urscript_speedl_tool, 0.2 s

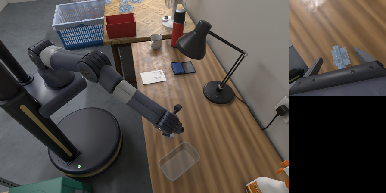R 91 749 411, 12 91 40, 96 0 -29, 105. Camera 1520, -3 77 63, 100 3 0

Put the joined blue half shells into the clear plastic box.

speedl(in_tool([0.000, 0.000, 0.000, 0.00, 0.00, 0.00]), a=5)
rq_move(0)
